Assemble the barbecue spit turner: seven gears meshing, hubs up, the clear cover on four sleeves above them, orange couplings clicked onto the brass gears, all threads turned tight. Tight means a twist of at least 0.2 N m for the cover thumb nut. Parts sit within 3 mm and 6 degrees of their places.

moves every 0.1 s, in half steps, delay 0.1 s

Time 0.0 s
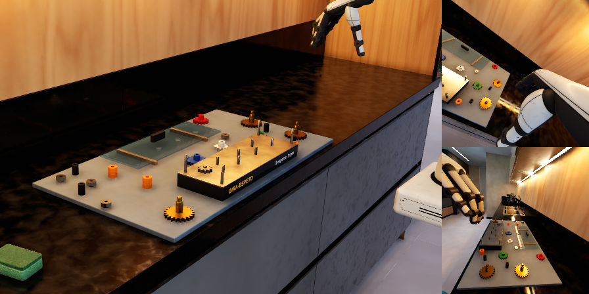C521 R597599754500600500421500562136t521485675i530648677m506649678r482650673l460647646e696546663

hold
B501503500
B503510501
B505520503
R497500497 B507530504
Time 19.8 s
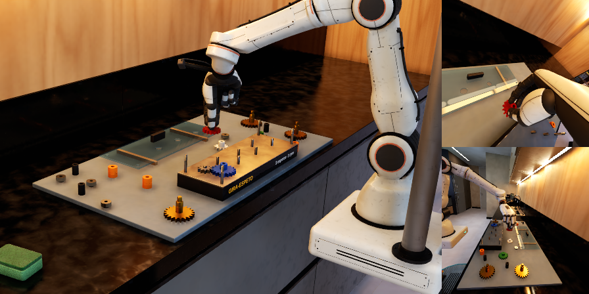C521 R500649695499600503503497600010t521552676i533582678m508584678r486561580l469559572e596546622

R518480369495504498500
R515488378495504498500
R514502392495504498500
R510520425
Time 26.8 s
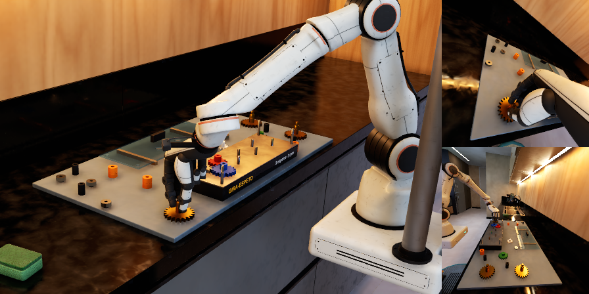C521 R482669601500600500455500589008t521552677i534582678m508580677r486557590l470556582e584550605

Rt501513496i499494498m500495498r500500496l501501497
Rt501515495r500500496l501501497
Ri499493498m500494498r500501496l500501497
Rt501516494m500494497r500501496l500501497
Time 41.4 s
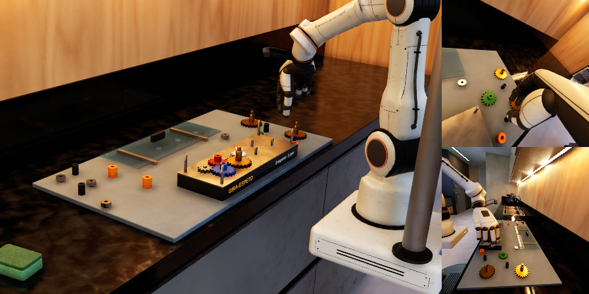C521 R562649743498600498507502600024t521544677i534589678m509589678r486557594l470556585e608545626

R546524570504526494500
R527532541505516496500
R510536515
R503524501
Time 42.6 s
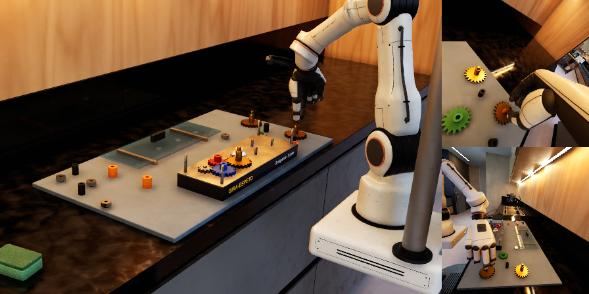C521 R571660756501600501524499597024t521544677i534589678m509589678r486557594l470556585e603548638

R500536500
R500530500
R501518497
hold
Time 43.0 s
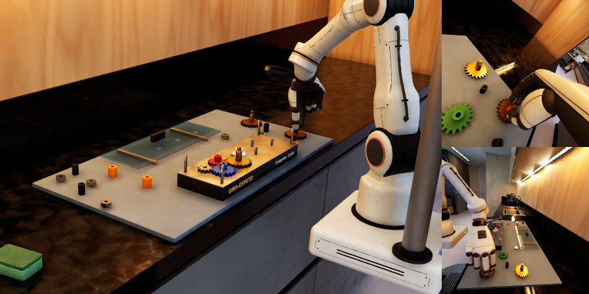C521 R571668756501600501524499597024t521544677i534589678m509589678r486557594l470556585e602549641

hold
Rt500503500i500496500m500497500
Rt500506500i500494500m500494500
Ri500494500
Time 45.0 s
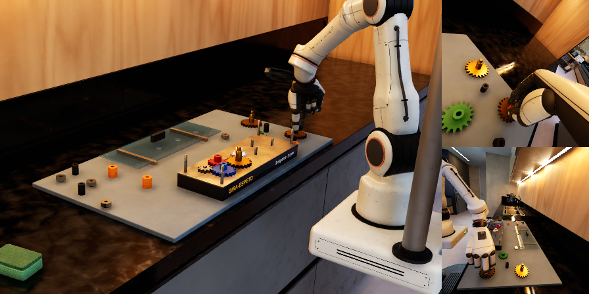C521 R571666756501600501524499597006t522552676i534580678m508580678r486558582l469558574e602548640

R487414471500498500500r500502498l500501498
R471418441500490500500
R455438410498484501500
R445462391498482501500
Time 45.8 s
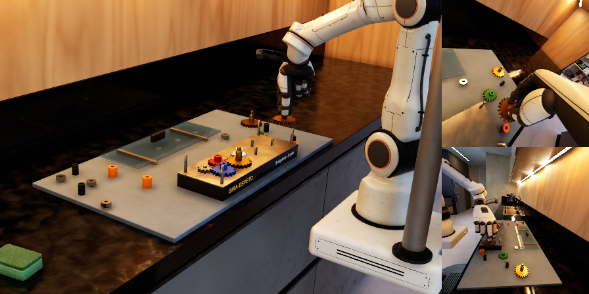C521 R554646723501600503506497600006t522552676i534580678m508580678r486560579l469559572e617545611

R438486385496480501500
R439488382494480502500
R440490384494482502500
R449502402496484500500t500516495r499501500
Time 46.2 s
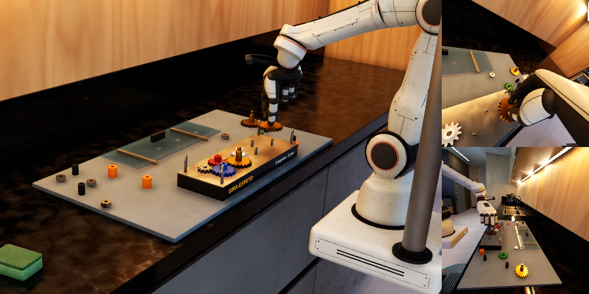C521 R540643698500600503492497600006t522552676i534580678m508580678r486560579l469559572e628546606

R459514422496486500500
R475528452494490500500
R489534478
R499524496
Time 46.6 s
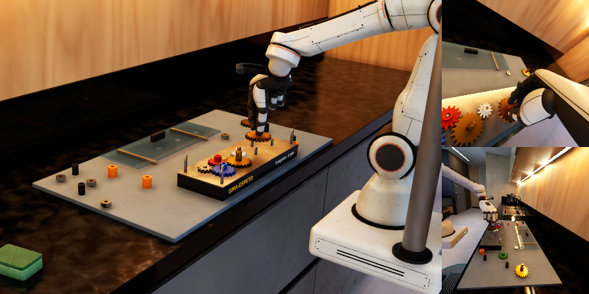C521 R533647684501600502484498599006t521552676i534580678m508580678r485561579l469559572e629546608

R500508500
hold
hold
R502502499503494503500
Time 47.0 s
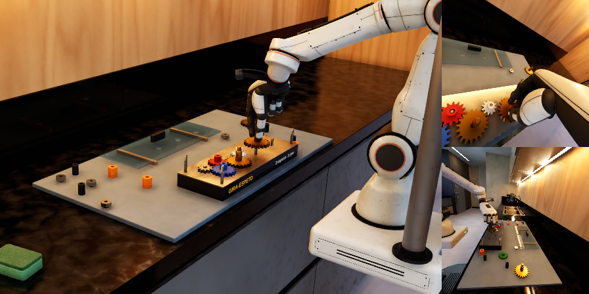C521 R533650683501600501484499599006t521552676i534580678m508580678r485561580l469559572e628546608

R501510497503490503500
R501516497
R500520500501498502500
R501524502
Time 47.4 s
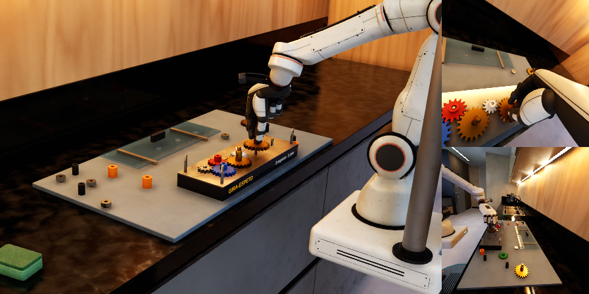C521 R533653683499600502479498598006t521552676i534580678m508580678r485561580l469559572e629546608

R502526499
R502516499
hold
hold
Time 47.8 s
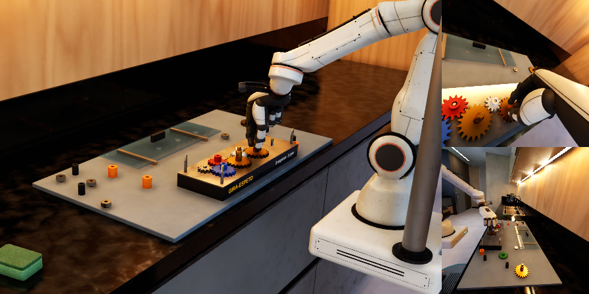C521 R533658683499600502479497598006t521552676i534579678m508580678r485561580l469559572e627546608

R503502501t501512496i498493498m500494498
Rt500504499i499498499m500498499
R502498499t500499500i500501500m500501500
R502492499t500499500i500501500m500502500
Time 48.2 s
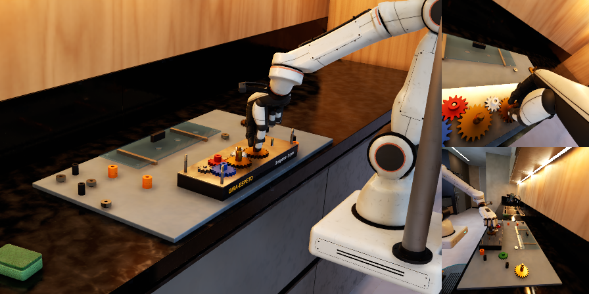C521 R533658683498600503479497598007t521551677i534580678m508581678r485561580l469559572e627546608

R501476502t500498500i500502500m500502500
R501458504t500498500i500502500m500502500
R503436518t500495500i500506500m500505500r500499502l500499502
R506424536500506500500t500498500i500503500m500502500r501496505
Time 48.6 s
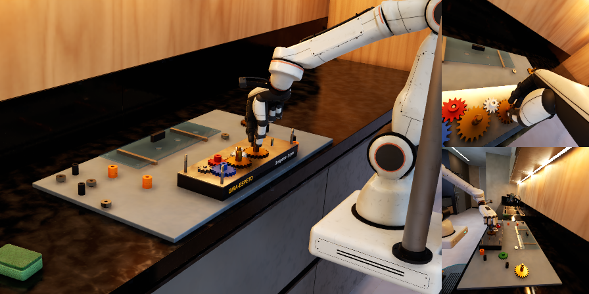C521 R533651684498600503479497598013t521549677i534583678m508583678r485561580l469559572e630547606

R509440561499530498500t500494500i500507500m500506500r500497509l500499506
R511468584497554499500r500500506l501497509
R510498610497568499500r500500504
R513514623499572498500r500500503l501500504
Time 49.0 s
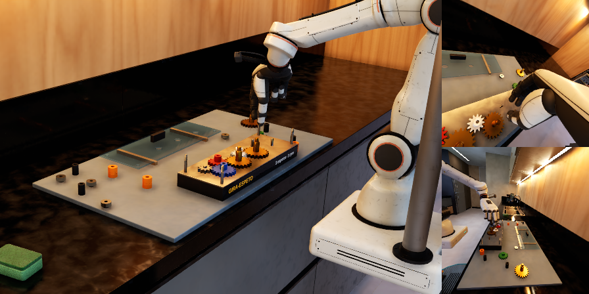C521 R535640698498600501506499600025t521543677i534590678m508590678r486558588l469556580e618545612

R516522629501572497500l501500503
R516522629502570499500r500500503
R515522623502568499500r500500503
R515522612501566497500r500500503
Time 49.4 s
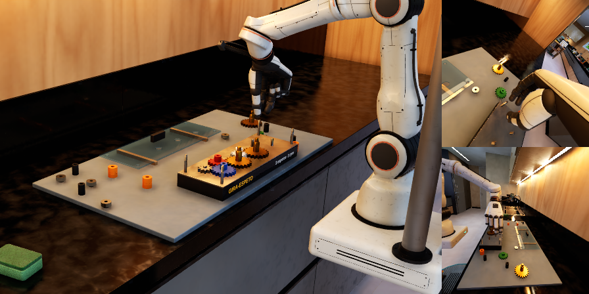C521 R538644726499600500556501583027t521542677i534591678m508590678r486557591l469556584e595548632

R514538591503552497500
R510556569503534497500
R506558538502516499500
R504550516
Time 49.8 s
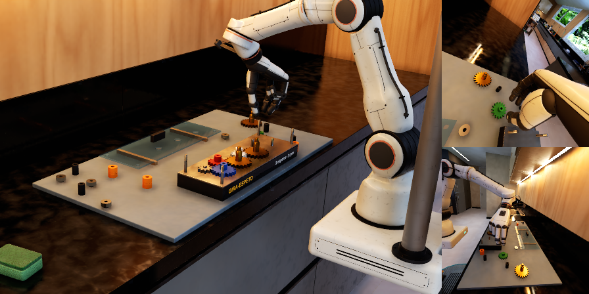C521 R540653743500600500580500560027t521542677i534591678m508590678r486557593l470556584e582556648

R503528503
hold
R501500497502500499500
hold
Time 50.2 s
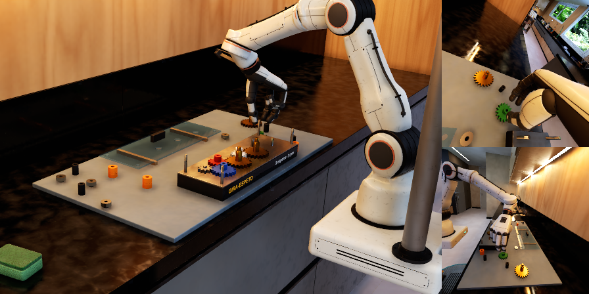C521 R540659745500600500580500559027t521542677i534591678m508590678r486557594l470556584e582557649

hold
R502508499
R502522499
R502534499
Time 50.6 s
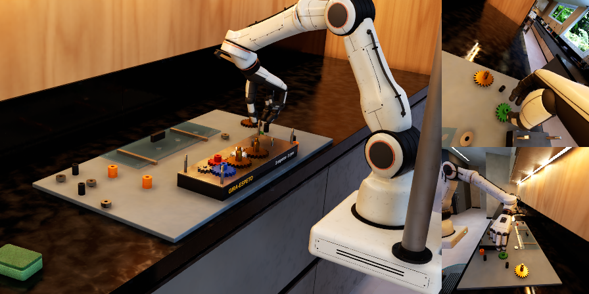C521 R540660745500600500580499559027t521542677i534591678m508590678r486557594l470556584e581558650

R502538499
R503534497
R501530497
R501516497
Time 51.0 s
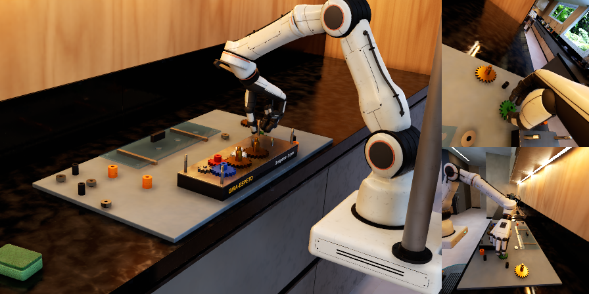C521 R540669744501600500580499559027t521542677i534591678m508590678r486557594l470556584e579559652

hold
hold
R502498499t501502500i500497500m501498500
Rt501506500i500494500m501495500
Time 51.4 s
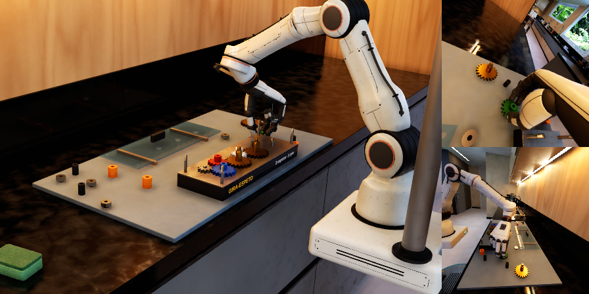C521 R540670744500600501580499559027t521542677i534591678m508590678r486557594l470556584e579559652

Rm500495500
Rt500505500i499494500m500494500
Rt500505500i499494500m500494500
Rt499505500i500494500m500494500
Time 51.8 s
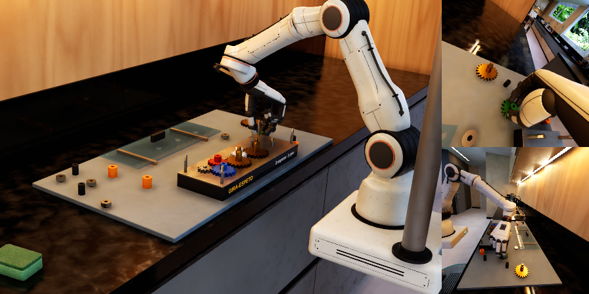C521 R540670745500600501580499559014t522548677i534584678m509584678r486557594l470556584e579560652

Rt500501499i500498499m500499499
Rt500505498i500497498m500497498r500500499
Rt501509497i499496498m500496497r500500496l501500497
Rt501513496i499495498m499494497l501501496
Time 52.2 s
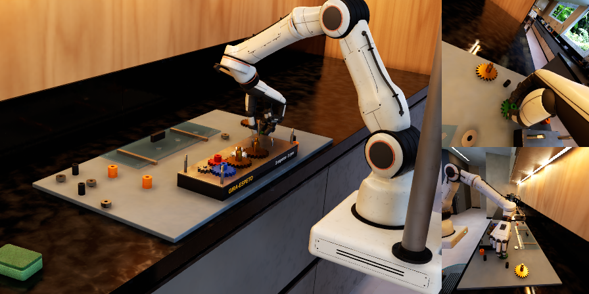C521 R540670745500600501580499559011t522549677i534581678m509583678r486557593l470556584e579560652

Rt501512497r500500496
Rr500500496l501501496
Rr500500496
Rr500501496l500501497
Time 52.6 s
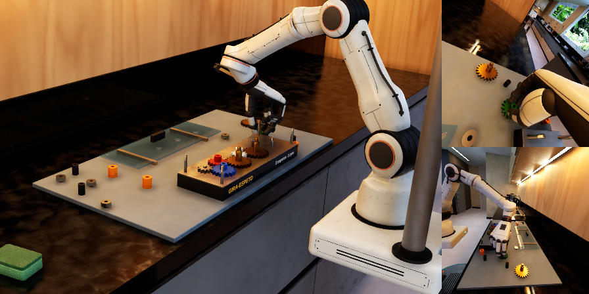C521 R540670744500600501580499559009t522551676i534580678m508582678r486557588l470557579e579560652

Rr500501496l500501497
hold
Rr500501496l500501497
hold
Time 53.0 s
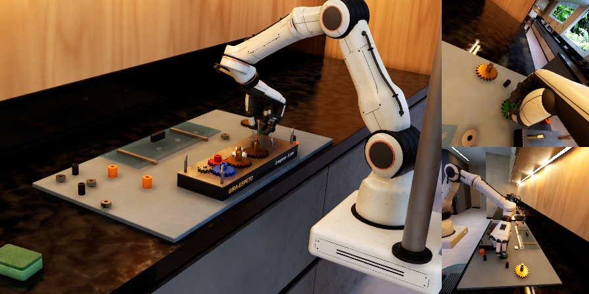C521 R540670744500600501580499559009t522551676i534580678m508582678r486558583l470558575e579560652

R503496497r499501497l500501497
hold
Rr499502499
hold
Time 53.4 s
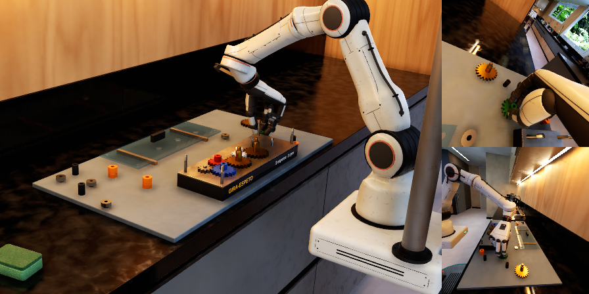C521 R540670744500600501580499559009t522551676i534580678m508582678r486560580l469559572e579559652

hold
R502478499
R502454499
R501420497
R502398493500498500500
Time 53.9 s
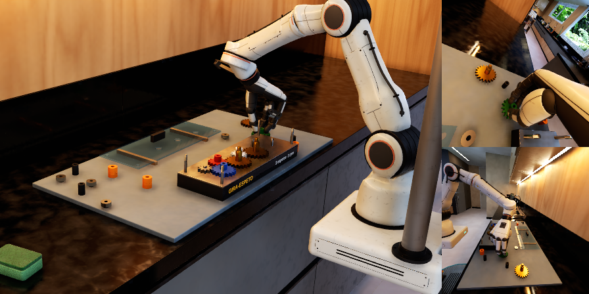C521 R540664744500600501580499559009t522551676i534580678m508582678r485560580l469559572e581557649

R495386472500492500500
R488396442499484498500
R482436408499462498500
R477476386500440500500
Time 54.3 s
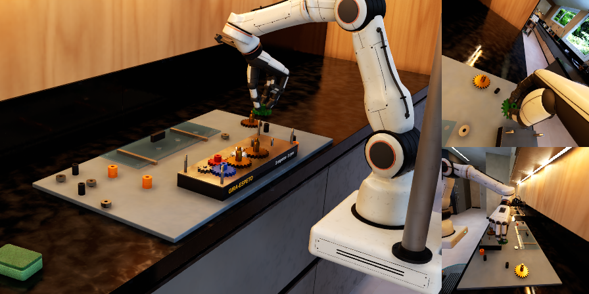C521 R538641736500600501575499567009t522551676i534581678m508582678r485560580l469559572e590550637

R475504370500432500500
R475516368498436501500
R479526384498444501500
R483534406498454501500
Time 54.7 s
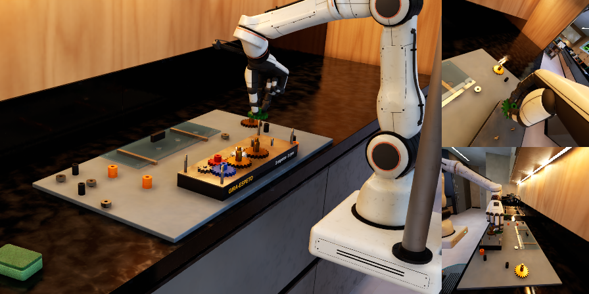C521 R533643709500600502535498594009t522551676i534580678m508582678r485560580l469559572e608545619

R490540446496474501500
R495542476
R500530494
R501512497498500501500
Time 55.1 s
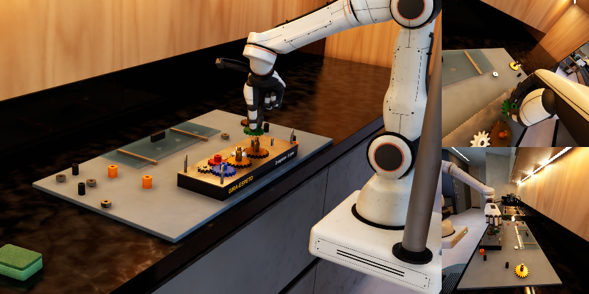C521 R531651699500600501519499598009t522551676i534580678m508582678r485560580l469559572e611544617

hold
hold
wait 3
R501500502
hold
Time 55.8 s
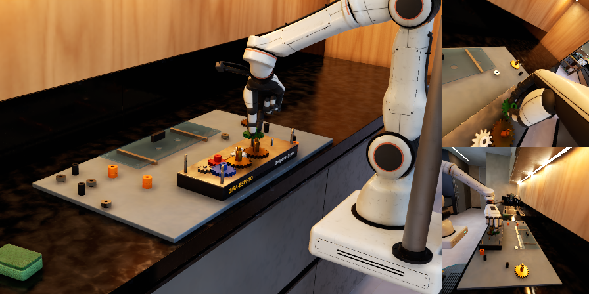C521 R531651699500600501519499598009t522551676i534580678m508582678r485560580l469559572e611544617

hold
hold
R500508500498500501500
R498516501
R498520501498500501500
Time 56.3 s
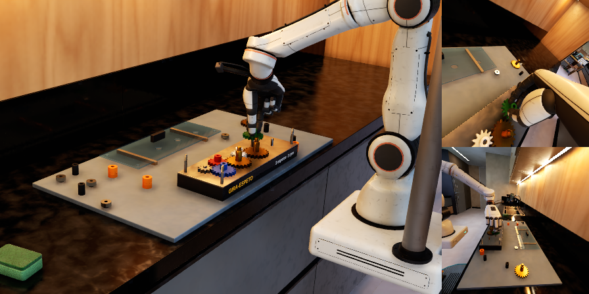C521 R530653699500600500519500598009t522551676i534580678m508582678r485560580l469559572e609544618

R500522500
R503526501
R502528499
R502518499
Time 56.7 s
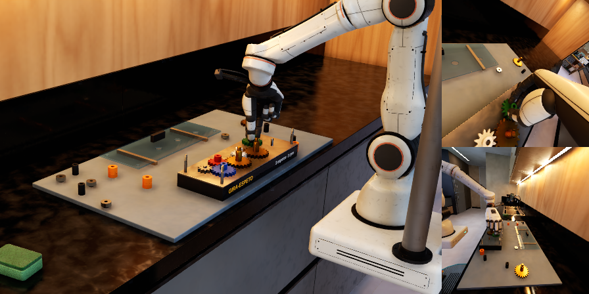C521 R530659699500600499519501598009t522551676i534580678m508582678r485560580l469559572e607545619

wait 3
R500500500t500505498i499498499m500497499
R500502500t500501500i500499500m500499500
R502498499t500499500i500501500m500501500
R502490499t500498500i500502500m500502500
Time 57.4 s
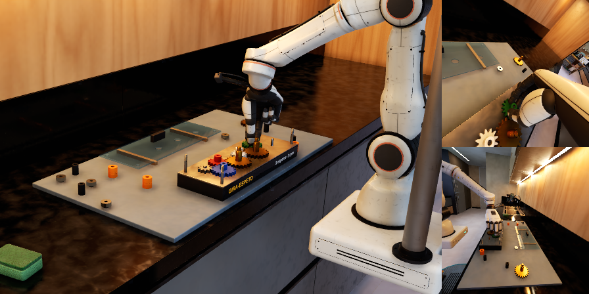C521 R530660699500600499519501598011t521549677i534581678m508583678r485560580l469559572e607545619

R503474501t500498500i500503500m500502500
R501456504t500497500i500503500m500503500
R502434523t500495500i500507500m500506500r500499502l501498504
R504422548t500498500i500503500m500502500r500497509l500498504
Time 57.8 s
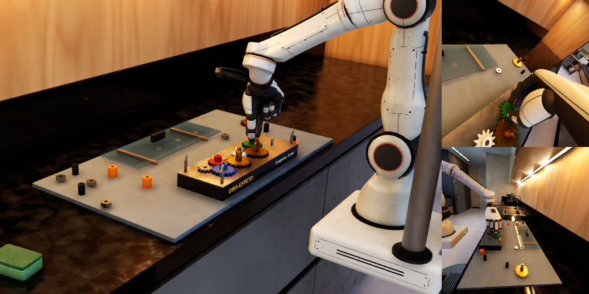C521 R530653700500600499519501598017t521547677i534584678m508586678r485560580l469559572e610544618

R506446588500496500500t500498500i500504500m500502500l501497508
R508486619500492500500r500499504l500499505
R510514636502492499500r500500503l501500505
R510522638504494499500r500500503l501500502
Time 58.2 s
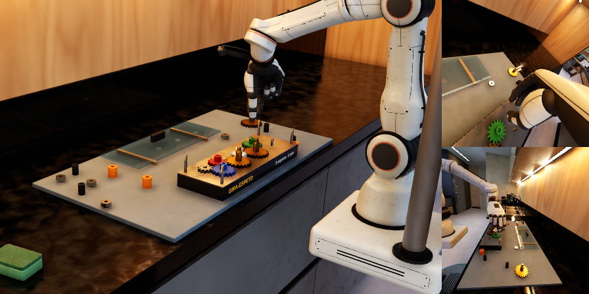C521 R531645720500600498515502599023t521544677i534589678m508589678r486558588l469556580e603545625

R510528636504494500500r500499504l501500502
R510528636504494500500r500500503l500500502
R510528638504496500500r500500503l500500502
R510526638505496502500
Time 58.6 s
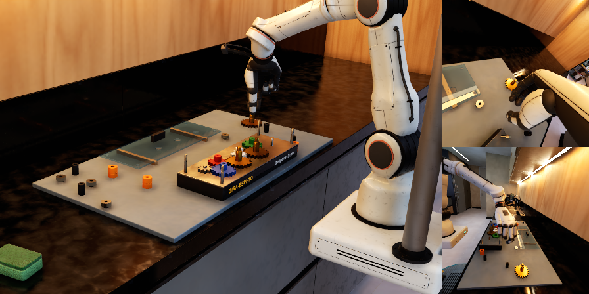C521 R533650750501600498510502599024t521544677i534589678m508589678r486557592l469556583e592551643

R510524625505494502500l501499501
R509522612l501499501
R506516581507498502500
R504510554507498502500
